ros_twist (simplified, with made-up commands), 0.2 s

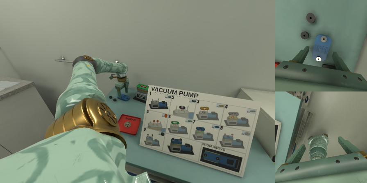R 448 -157 1022, 0 0 -100, 0 -100 0, 110. L 274 743 892, 0 1 -100, 79 61 0, 78. Base. Head 67 33. Camera 117 82 1354, 33 77 -55, 92 -39 0

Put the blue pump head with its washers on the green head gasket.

right_twist: {linear: {x: 0.000, y: 0.000, z: 0.000}, angular: {x: 0.00, y: 0.00, z: 0.00}}
right_gripper: {position: 0.110}
left_twist: {linear: {x: 0.006, y: -0.013, z: -0.068}, angular: {x: 0.00, y: 0.00, z: 0.00}}
left_gripper: {position: 0.078}
cmd_vel: {linear: {x: 0.000, y: 0.000}, angular: {z: 0.00}}
head: {pan: 0.00, tilt: 0.00}
